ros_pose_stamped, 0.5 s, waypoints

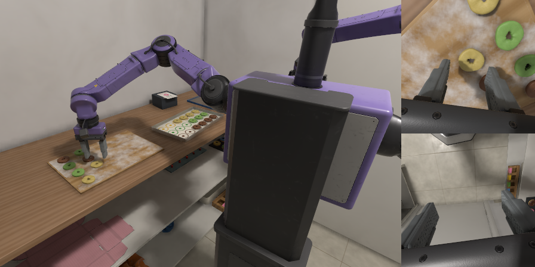R 354 56 267, 0 0 -100, 0 100 0, 94. L -156 637 57, 0 0 -100, -61 79 0, 53. Base. Camera -547 -98 534, 74 50 -46, 57 -82 2
right_pose: {position: {x: 0.3543, y: 0.0560, z: 0.2670}, orientation: {x: 0.000, y: 1.000, z: 0.000, w: 0.000}}
right_gripper: {position: 0.0940}
left_pose: {position: {x: -0.1556, y: 0.6370, z: 0.0570}, orientation: {x: -0.323, y: 0.947, z: -0.001, w: 0.001}}
left_gripper: {position: 0.0530}
base: {forward: 0.0000, left: 0.0000, turn_left: 0.000}

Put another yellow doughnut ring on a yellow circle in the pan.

right_pose: {position: {x: 0.3547, y: 0.0557, z: 0.2669}, orientation: {x: 0.000, y: 1.000, z: 0.000, w: 0.000}}
left_pose: {position: {x: -0.1612, y: 0.6391, z: 0.0213}, orientation: {x: -0.328, y: 0.945, z: 0.002, w: 0.001}}
base: {forward: -0.0001, left: 0.0000, turn_left: 0.000}
